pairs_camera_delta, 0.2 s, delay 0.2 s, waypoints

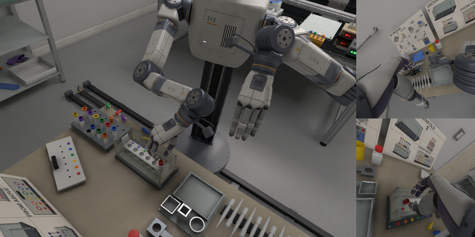R -58 119 814, -19 75 64, -90 13 -42, 22, tips 15 29 124, 24 65 126, 6 65 125, -10 41 65, -22 39 59. L 168 1 675, -9 70 71, 37 -63 68, 96, tips 15 12 123, 21 -106 124, 4 -106 125, -13 -107 122, -28 -104 102. Camera 1593, 9 -70 -71

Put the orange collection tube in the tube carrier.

R: position x=-68 y=-42 z=+7 rotation rx=+3.2 ry=-14.8 rz=-15.6 grip=+6 thumb thumb_x=+1 thumb_y=-3 thumb_z=+0 index index_x=+0 index_y=+3 index_z=+0 middle middle_x=-1 middle_y=+3 middle_z=+0 ring ring_x=+0 ring_y=+0 ring_z=+0 little little_x=+0 little_y=+0 little_z=+1 | L: position x=-1 y=-1 z=+0
